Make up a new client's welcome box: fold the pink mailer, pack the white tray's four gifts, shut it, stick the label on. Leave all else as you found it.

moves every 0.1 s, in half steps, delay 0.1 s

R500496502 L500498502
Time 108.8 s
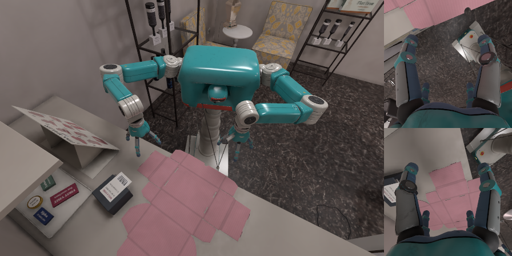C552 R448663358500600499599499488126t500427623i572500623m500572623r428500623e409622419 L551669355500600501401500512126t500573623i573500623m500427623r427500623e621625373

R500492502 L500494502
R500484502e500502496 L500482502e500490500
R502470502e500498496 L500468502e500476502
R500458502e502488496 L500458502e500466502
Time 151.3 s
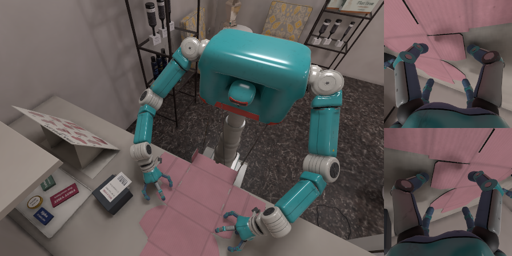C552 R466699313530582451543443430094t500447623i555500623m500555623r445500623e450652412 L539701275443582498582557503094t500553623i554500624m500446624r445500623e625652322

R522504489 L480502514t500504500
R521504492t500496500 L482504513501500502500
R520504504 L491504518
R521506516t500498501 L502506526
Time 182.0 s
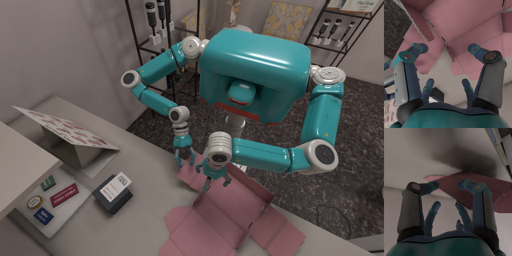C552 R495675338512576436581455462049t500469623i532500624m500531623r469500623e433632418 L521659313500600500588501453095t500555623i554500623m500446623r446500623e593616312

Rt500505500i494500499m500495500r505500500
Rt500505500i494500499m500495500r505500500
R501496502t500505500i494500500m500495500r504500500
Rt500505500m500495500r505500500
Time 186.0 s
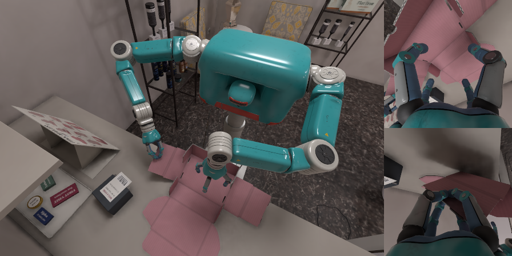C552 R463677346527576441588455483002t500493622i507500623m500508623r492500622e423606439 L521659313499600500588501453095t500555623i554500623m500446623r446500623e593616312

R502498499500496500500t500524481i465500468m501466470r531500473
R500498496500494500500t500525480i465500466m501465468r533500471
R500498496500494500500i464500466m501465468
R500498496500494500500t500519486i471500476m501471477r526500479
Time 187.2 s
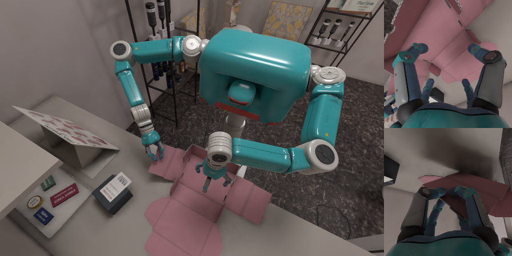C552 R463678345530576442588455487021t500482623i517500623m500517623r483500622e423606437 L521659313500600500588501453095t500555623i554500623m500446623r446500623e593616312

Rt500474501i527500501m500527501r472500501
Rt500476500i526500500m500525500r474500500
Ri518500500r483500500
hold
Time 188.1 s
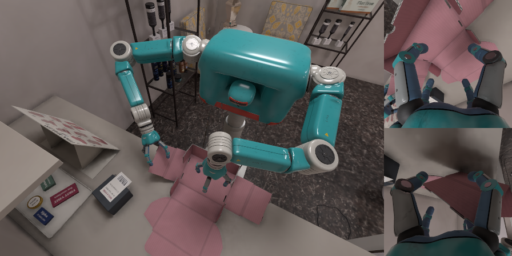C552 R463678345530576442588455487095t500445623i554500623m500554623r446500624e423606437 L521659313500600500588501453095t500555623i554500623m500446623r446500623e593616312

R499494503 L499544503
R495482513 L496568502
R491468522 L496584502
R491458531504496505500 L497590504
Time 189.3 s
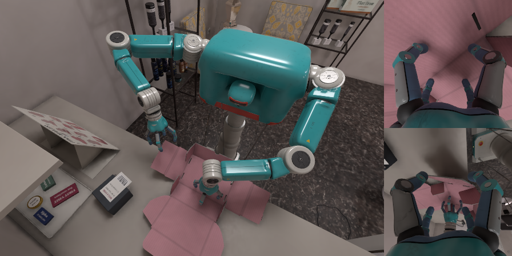C552 R472664358515595473599487508095t500445623i554500623m500554623r446500624e424594432 L520701314500600500589500454095t500555623i554500623m500446623r446500623e591635321

R602512517513486518500e526510398 L501534502
R602514517512486516500 L501532502
R602516517512486514500 L500530500
R597520512511488513500 L501522502r501500501
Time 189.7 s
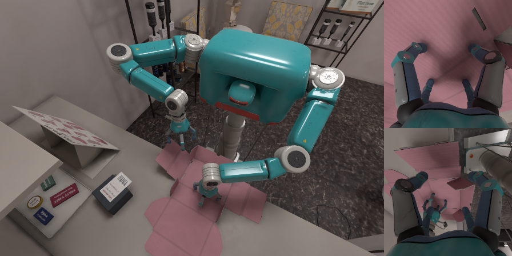C552 R493667362505599484598498519095t500445623i554500623m500554623r446500624e429596411 L520707314500600501589501454095t500555623i556500623m500446623r444500623e590638323

R594526510510490511500 L501522502t500500501i498500501
R584534503509492509500 Lr502500501
R579542502508494507500 Li497500501
R571546499504494505500 Lm500499500
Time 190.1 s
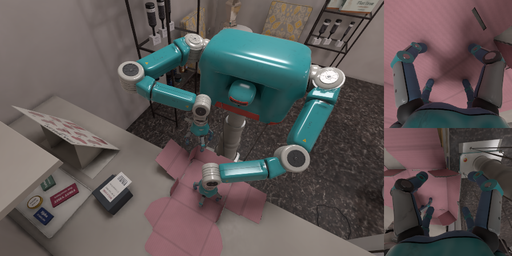C552 R513674364497600491596505526095t500445623i554500623m500554623r446500624e443603389 L520707314500600500589500454096t500555623i556500622m500446623r445500623e590638323

R563548496 L503522501500500500500
R551542495503498501500
R540534496503498501500 Li496500501
R522518496 Li496500502r503500501
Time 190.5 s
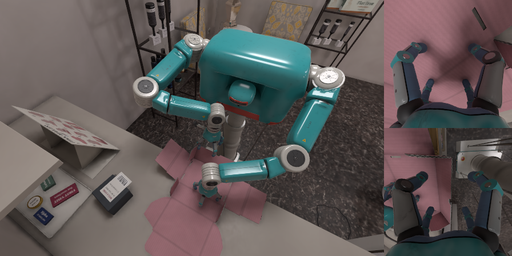C552 R526683364496600493596506528095t500445623i554500623m500554623r446500624e457612379 L520707314500600500589500453096t500555623i556500622m500446623r445500623e590638323

hold
R499498498 Li495500502
Lt500499500
hold
Li494500502
R498500496
R497500495 Lm500498500r504500501
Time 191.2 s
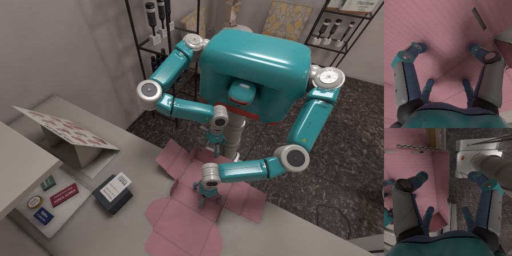C552 R528685364496600493596506529095t500445623i554500623m500554623r446500624e460614377 L520707314500600500589500453096t500555623i556500623m500446623r445500623e590638323

hold
L503524501i493500502m500499500
hold
Li492500502m500500501r504500502
R495508494496500502500
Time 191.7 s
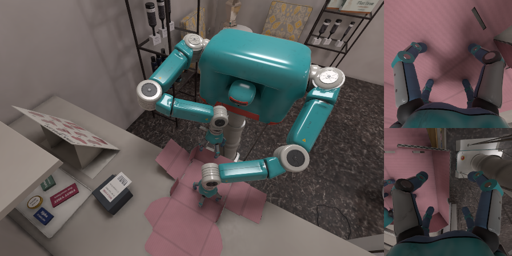C552 R528685364496600493596506529095t500445623i554500623m500554623r446500624e460614377 L520707314500600500589500453097t500555623i556500623m500445623r445500623e589638323

R492524484487500506500
R488538475481500511500 Li491500502
R484544472474500515500
R480530468474500515500 Li490500502
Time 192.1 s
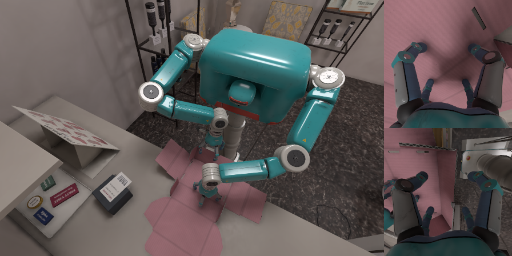C552 R526690361491599485595513528095t500445623i554500623m500554623r446500624e461616377 L520707314500600500589500453096t500555623i556500623m500445624r445500623e590638323

R480502463480500510500 Lm500501499r504500501
R477486458498500501500
R474490455522500489500 Li489500502
R474502455533502481500
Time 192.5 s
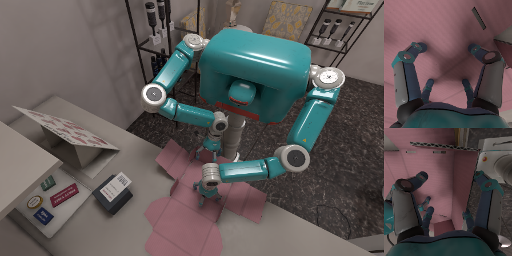C552 R522692353485595473594522526096t500445623i555500623m500555623r446500624e462616376 L520707314500600500589500453095t500555623i556500623m500446623r445500623e590638323

R479516461534502479500i499500500
R485532474529500481500 Li488500502
R491544487519500489500i498500500 Lr505500501
R499546498509500496500i497500500m500497500
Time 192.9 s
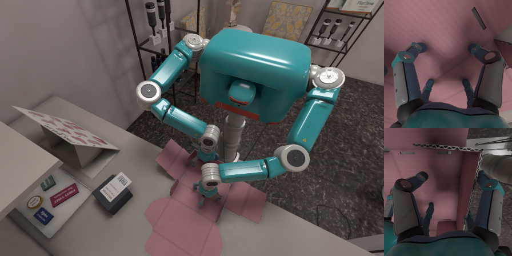C552 R518696346497600496596503528098t500445623i556500623m500557623r446500624e459617379 L520707314500600500589500453095t500554623i556500623m500446623r445500623e590638323

R503544505
R504540507e509518500 Li487500501
R500536504i497500501
R499534503 L503510501
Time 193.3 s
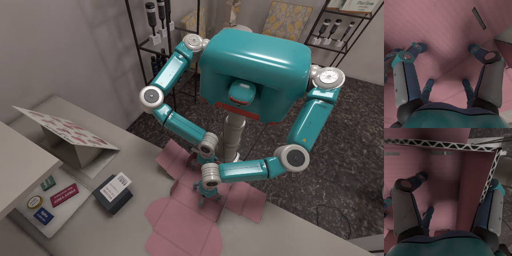C552 R519704347499600500596501528095t500445623i555500623m500554623r446500624e461622379 L520707314500600500589500453095t500554623i556500623m500446623r445500623e589638323

R497534504 L504488500i487500502
R497538504 L505456496i488500502r507500501e514478478
Rm500500501 L503422492i501500500r501500500
L512410488503498505500i508500499r497500499
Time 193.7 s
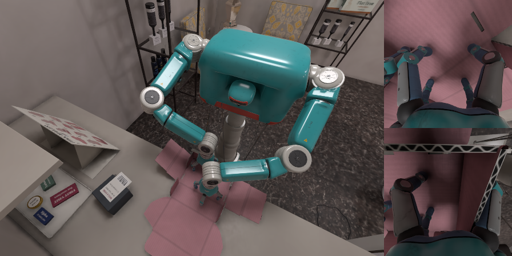C552 R519706347500600497596501528096t500445623i553500623m500554623r446500622e461623379 L521703314500600500589500454095t500554623i545500624m500446623r449500624e591636321

R495534504i501500500r498500502 L526414476511492513500i510500499r496500499
L548426461518484523500i507500499
Rt500501501 L568438447525476532500
Ri501500500 L568452442532472538500t500501500
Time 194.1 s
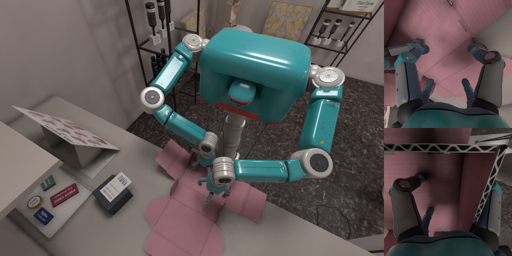C552 R519706347499600495596502528096t500445622i553500623m500555624r446500622e461623379 L526685310490599506591511460095t500554623i553500624m500446623r446500623e603631313

Ri501500500r497500503 L552462448538468537500
Ri501500500 L530470456541466533500
Rt500501501 L510478462544466530500
Ri501500499m500500499 L499482467547466528500
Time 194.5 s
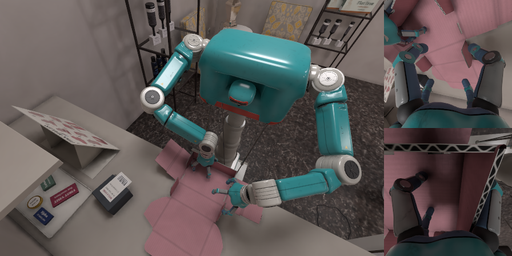C552 R519706347499600495596503528096t500445623i554500624m500555624r446500622e461623379 L537676300461589525590543489096t500555623i554500623m500446623r446500623e625636311

Rt500501501 L492486470549466527500
Rr496500502 L487488473549466527500
Ri501500500r496500503 L483490475548466525500
L483490475548466525500
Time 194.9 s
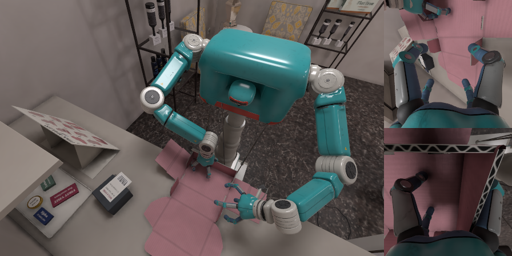C552 R519706347499600495596503527096t500445623i555500623m500554623r447500623e460623379 L535672295436566539577558529096t500555623i555500623m500446623r446500623e628643315

Rr495500502 L481492476548468525500
Rr495500502 L482492477548468525500
Rr494500502 L480490478548466525500
Rt500502501 L481492480545468523500
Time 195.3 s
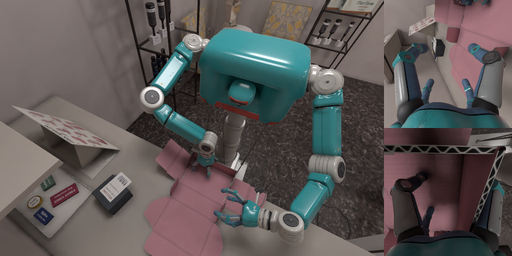C552 R519706347499600494596502528096t500445623i555500623m500555623r447500623e460623379 L531669291416538539554553565096t500555623i555500623m500446623r446500623e627650320

Rm500500501 L484494481538474519500
Ri499500501r493500502 L488496486527482514500e497516517
Le501506506
Rr493500501 L497500495
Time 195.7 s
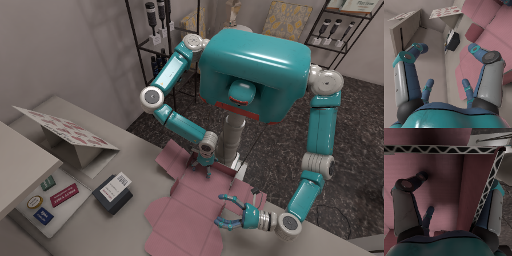C552 R519706347499600494596502528096t500445623i555500623m500555623r447500623e460623379 L528667288405515529533538587096t500555623i555500623m500446623r446500623e626656326

Ri499500500 L497502495500500500500
Rr492500501 L497500495
hold
hold
L498502492
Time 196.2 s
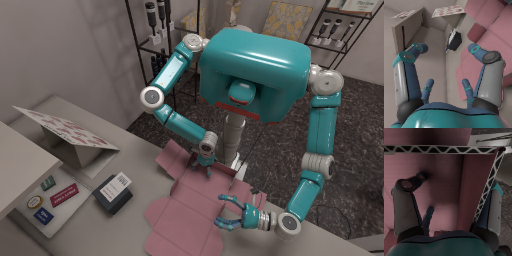C552 R519706347499600494596503528096t500445624i554500624m500555624r447500623e460623379 L528667287405515528531538587096t500555623i555500623m500446623r446500623e626657326

Rm500499499r491500500 L496504491
Rt500502500i500500499
hold
Ri501500499r490500501
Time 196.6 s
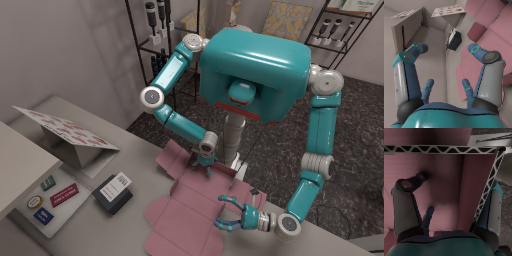C552 R519706347499600494596503528095t500445623i554500623m500554623r446500623e460623379 L527667287405515528532538587096t500555623i555500623m500446623r446500623e625656325

Ri501500500m500501500
Rr490500501 L497506490506498499500
R497530504 L491516482516496497500
L484530472529492490500
Rr489500501 L479546461540490487500
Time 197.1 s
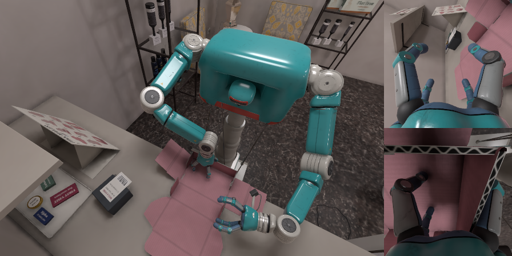C552 R519706347499600494596503528096t500445623i555500623m500554623r446500623e460623379 L527669285405514527531533589096t500555623i555500623m500446623r446500623e624656325

L476556465539490488500
L477562480527492491500
Rm500500501 L479562494515496495500
L483558502
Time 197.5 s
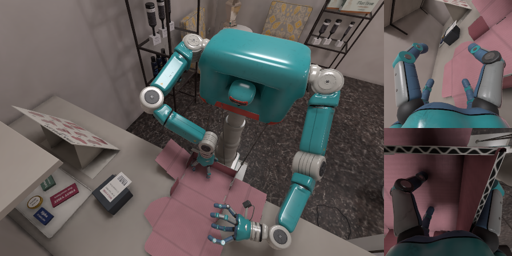C552 R519706347499600494596502528096t500445623i555500623m500555623r447500623e460623379 L522680280404515525526507596096t500555623i555500623m500446623r446500623e613652324

Rm500500501r488500501 L490544512
Rr488500500 L506522526497500499500
R497530504i500500501 L519502535488502503500
Rr487500500 L521484539475506508500
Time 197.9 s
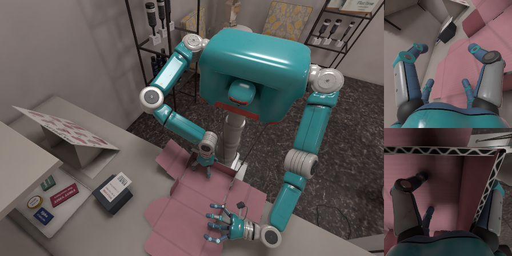C552 R519706347500600494596502528096t500445623i555500623m500555624r447500623e460623379 L520688282404515525526504597096t500555623i555500623m500446623r446500623e608653326

Rm500499500 L515476539465510510500e559532520
L514476538461512512500
Ri499500500m500499499r487500499 L518480538462512514500
Rr486500499 L519482540464512513500
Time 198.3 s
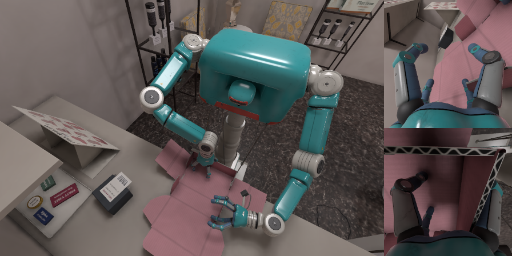C552 R519706347500600494596502528096t500445623i555500624m500555624r446500623e460623379 L524685291405515527530525592096t500555623i555500623m500446623r446500623e621661331

L521484539469512513500
L521486539476514514500
Ri500500499 L523488538484514512500
L525488537492516511500
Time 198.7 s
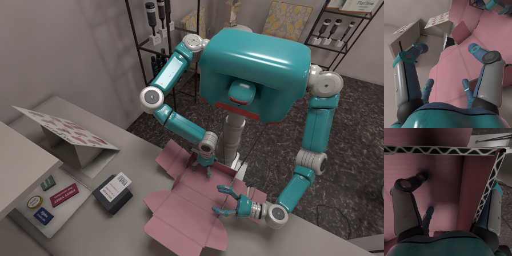C552 R519706347499600495596502528095t500445623i554500624m500554623r446500623e460623379 L529680301406512533534553577096t500555623i555500623m500446623r445500623e628665335

Rt500502501m500501500r485500499 L527490536497516508500
L527494538501514506500
L527500538500512504500
L526508539499512503500
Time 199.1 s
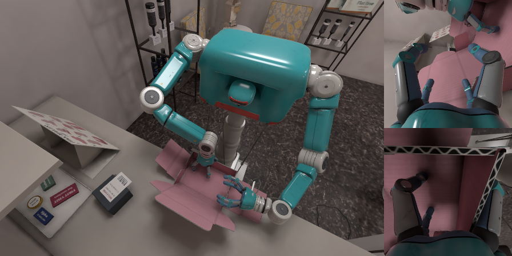C552 R519706347499600495596502528096t500445623i554500623m500555623r446500623e460623379 L535678310410508542538560570096t500555623i555500623m500446623r445500623e633667338

L525514537495508503500
L523520538491504504500
Rr484500499 L518526531492502506500
L509528518495500504500r498500500
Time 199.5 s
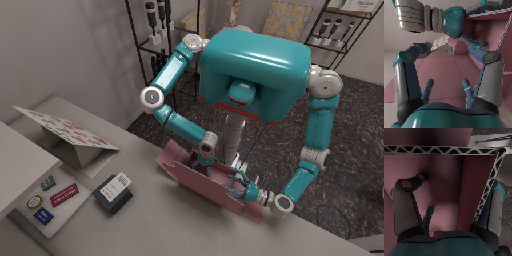C552 R519706347499600495596502528096t500446623i554500623m500555623r446500623e460623379 L540679319412507547540565564096t500555623i555500623m500446623r447500623e638670343

Ri500500501m500500501 L504526507498500501500r496500500
L501524502r493500499
Lr491500499
Lr490500499
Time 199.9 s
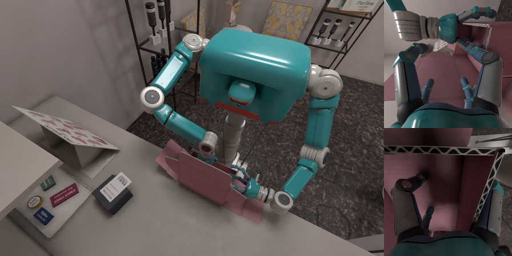C552 R519706347499600495596503528096t500446623i555500623m500555623r446500623e460623379 L542681322412507548538570560093t500552624i555500623m500446623r451500624e639671346

Rt500502500m500499500 Lt500504499r489500498
R497520504r483500499 Lr488500498
R497496504 Lt500505499r488500498
R496464502 Lr487500497
R500426500t500499500r501500500 Lt500506499r485500497
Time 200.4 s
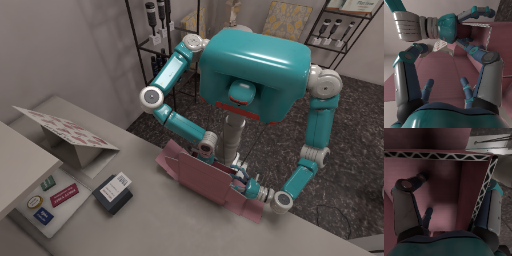C552 R519706348499600497596502528094t500447623i555500624m500555624r436500623e460623379 L542681322412507548539570560093t500552623i555500623m500446623r451500624e640671346

R497406508503502496500r512500501 Lr484500497
R491404513498510492500r513500501 Lr482500497
R478422528491524482500t500499500r509500500 Lt500507499r482500496
R464456549481542467500 Lr481500496
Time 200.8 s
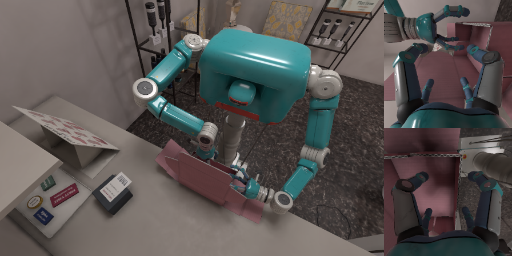C552 R518688349502600498597499525095t500446623i554500624m500554624r441500623e454613381 L541681321412507548539570560093t500553623i555500623m500446623r451500624e640671346

R456484564474556455500r502500500 Lt500507499r480500495
R456500570472562451500 Lt500508499r479500495
R466508568473562453500 Lr478500494
R475518559474556457500 Lr478500494
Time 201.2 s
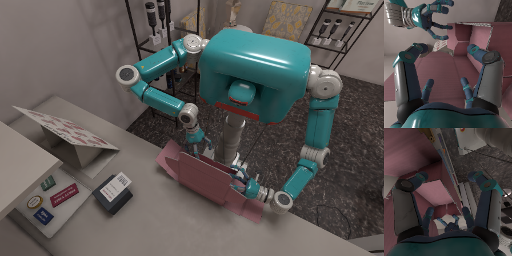C552 R510683361526593475595471491095t500446623i554500624m500554624r445500623e433616406 L541681322412507548539570560094t500553623i555500623m500446623r450500624e640671346

R482524554476552460500e477560654 Lr478500494
R486528549478550464500e497560644 Lr478500494
R491530545479548466500 Lt500507499r477500494
R491534540481548467500
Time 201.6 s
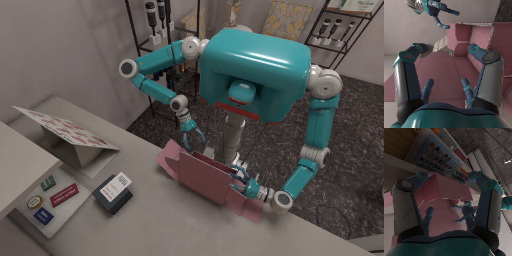C552 R506687373537577447573441465095t500446623i554500624m500554624r445500623e427628439 L541681322413507548539570560095t500554623i555500623m500446623r448500624e640671346

R486532531482552469500 Lt500508499r477500493
R483530524482556469500 Lr477500493
R477530518482562469500
R474530511483568466500 Lr477500493
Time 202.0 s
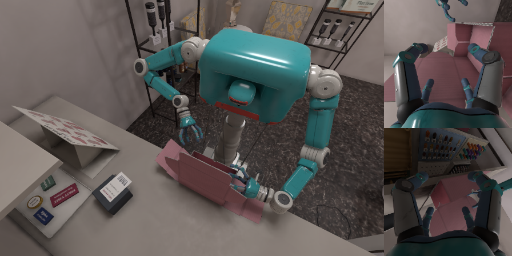C552 R503693379528559425539421452095t500446623i554500624m500554624r445500623e437643469 L541681322413507548539570560096t500555623i555500623m500446623r447500624e640671346

R471530505485572465500 Lr477500493
R468530502485574465500 Lt500506498r477500493
R467530501484576463500
R469530500485574465500e706546539
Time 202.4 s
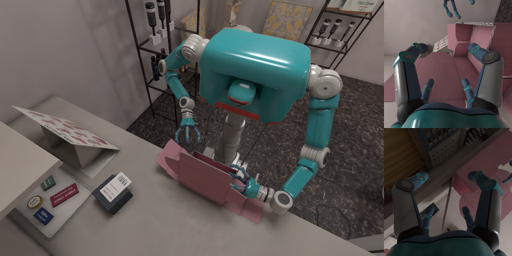C552 R495699381498546411491411455095t500446623i554500624m500554624r445500623e468658493 L541681322413507548539570560096t500555623i555500623m500446623r447500624e640671346

R463530493488566470500e672536505 Lr477500493
R458528483489550477500e616530477
R455524471492530484500 L502526495505498497500r477500493
R456518464 Lt500508499
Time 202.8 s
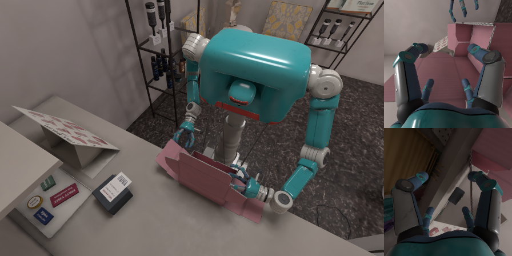C552 R486706381466541415454414477095t500446623i554500624m500554624r445500623e503666496 L541681322413507548539570560095t500554623i555500623m500446623r446500623e640671346

R468498462508494507500
R482474464522480523500
R495456467529472532500
R503448470534468537500
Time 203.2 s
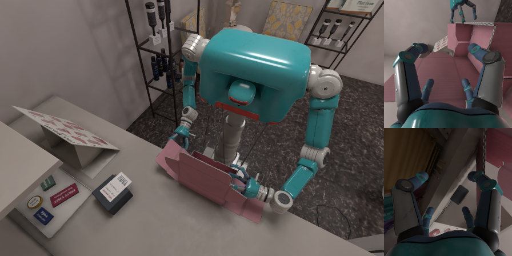C552 R480706374465544417458414472095t500445623i554500624m500554624r445500623e492670489 L541680322412507548539570560096t500555623i555500623m500446623r445500624e640671346

R509448469538466541500
R512450465540462545500i500500499
R515452462542460549500e414498397
R517452458544460550500e429498381 Le499500503
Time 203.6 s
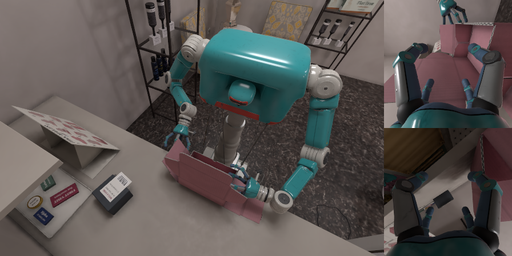C552 R481695368471555422495418443095t500445623i554500624m500554624r445500623e470669476 L541680322412507548539570560096t500555623i555500623m500446623r445500624e640671346

R519458457545458551500e446496373 Lt500507499
R524464457544454554500m500501499e458492369
R525472456544450554500e468484371
R525478456542448555500e476476374 Lr479500493
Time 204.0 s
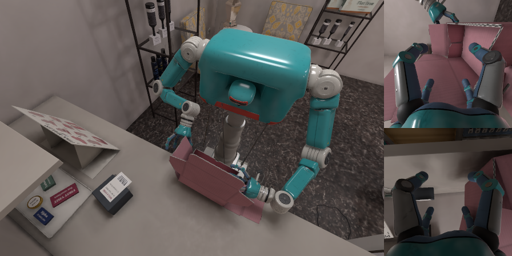C552 R485687360470567432542446427094t500445623i554500623m500553624r445500623e457668451 L542680321412508547538570560097t500557623i555500623m500446623r445500624e641671345

R527486455539444552500m500503499 Lt500504500r480500493
R529494455538442550500m500504499 Lt500502500
R532506456537438549500m500509499e485454401 Lr482500494
R533518453537436549500t500502500i497500500m500504499r501500500e487448406 Lt500502499r485500495
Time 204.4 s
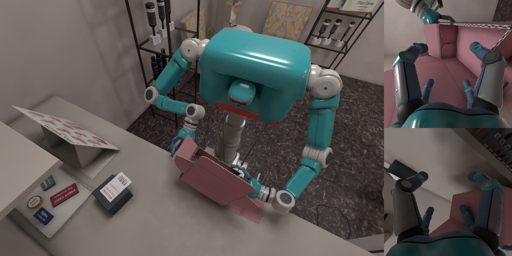C552 R489683352468573439582489443084t500445623i554500623m500543624r445500623e451661428 L542680321412510547539570559098t500557623i555500623m500446623r440500622e642670345

R530530452537436549500t500510500i489500501m500493500r510500500 Lr497500499
R525538455535438549500t500513500i487500500m500488499r512500500 Lr513500504
R518542460527446547500t500511500i488500500m500486499r512500500 Lr517500505
R510540466518454542500t500508500i488500500m500488500r512500500 Lr516500504
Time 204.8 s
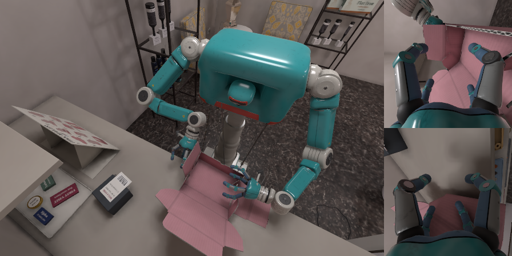C552 R492688344469576443595529488060t500454623i546500623m500527623r452500623e447650413 L542681321413511548543566562096t500555623i555500623m500446623r429500619e641670344

R507528479511470528500t500511500i488500500m500497501r512500500 Lt500503499
R508514489507488510500t500512500i488500500m500497501r512500500
R505508497504498500500t500513500i488500500m500497500r512500500
R504506498504500498500t500513500i488500500r513500500
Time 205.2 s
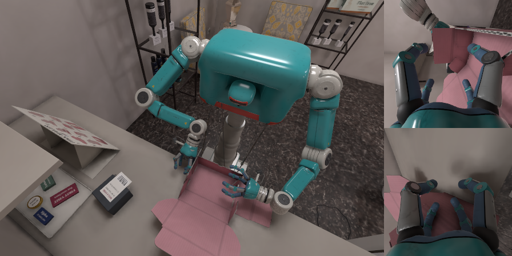C552 R492694340467575443587548513036t500467624i532500623m500516623r466500623e447646407 L541681321413510548542566563095t500554624i555500623m500446623r444500623e641670345

R502506499504500498500t500513500i488500500r513500500 L503518501
R502506499503498496500i488500500r513500500 L503516501
R499504498t500506499i494500499r506500499 L502512499t500505499
R497504499504500498500t500502499i498500499m500499500 L502510499
